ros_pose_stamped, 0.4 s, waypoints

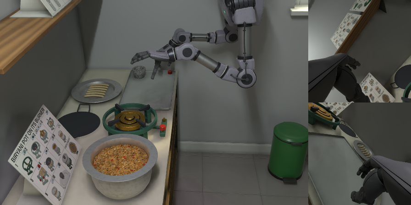R 392 -301 134, 5 -5 -100, 96 27 4, 46, tips 15 16 124, 23 77 125, 5 77 125, -11 40 66, -27 38 60. L 497 321 399, 65 17 -74, -76 20 -62, 96, tips 15 12 123, 26 -105 124, 5 -106 125, -16 -106 122, -40 -102 103. Base. Camera 411 1859 1122, 2 -86 -51, -100 -1 -4
right_pose: {position: {x: 0.3920, y: -0.3014, z: 0.1337}, orientation: {x: 0.602, y: 0.797, z: -0.004, w: 0.036}}
right_gripper: {position: 0.0455}
right_thumb: {thumb_x: 0.0148, thumb_y: 0.0162, thumb_z: 0.1240}
right_index: {index_x: 0.0232, index_y: 0.0766, index_z: 0.1251}
right_middle: {middle_x: 0.0050, middle_y: 0.0769, middle_z: 0.1247}
right_ring: {ring_x: -0.0113, ring_y: 0.0400, ring_z: 0.0661}
right_little: {little_x: -0.0270, little_y: 0.0376, little_z: 0.0596}
left_pose: {position: {x: 0.4970, y: 0.3215, z: 0.3994}, orientation: {x: -0.613, y: 0.704, z: -0.159, w: 0.321}}
left_gripper: {position: 0.0960}
left_thumb: {thumb_x: 0.0150, thumb_y: 0.0120, thumb_z: 0.1231}
left_index: {index_x: 0.0259, index_y: -0.1054, index_z: 0.1244}
left_middle: {middle_x: 0.0050, middle_y: -0.1062, middle_z: 0.1253}
left_ring: {ring_x: -0.0161, ring_y: -0.1064, ring_z: 0.1217}
left_little: {little_x: -0.0397, little_y: -0.1020, little_z: 0.1032}
base: {forward: 0.0000, left: 0.0000, turn_left: 0.000}

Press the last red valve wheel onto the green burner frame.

right_pose: {position: {x: 0.3920, y: -0.3009, z: 0.1332}, orientation: {x: 0.602, y: 0.797, z: -0.005, w: 0.037}}
right_gripper: {position: 0.0456}
right_thumb: {thumb_x: 0.0148, thumb_y: 0.0159, thumb_z: 0.1240}
right_index: {index_x: 0.0234, index_y: 0.0765, index_z: 0.1251}
right_middle: {middle_x: 0.0050, middle_y: 0.0777, middle_z: 0.1246}
right_ring: {ring_x: -0.0113, ring_y: 0.0404, ring_z: 0.0661}
left_pose: {position: {x: 0.4967, y: 0.3218, z: 0.3996}, orientation: {x: -0.613, y: 0.704, z: -0.160, w: 0.321}}
base: {forward: -0.0015, left: -0.0449, turn_left: -0.096}
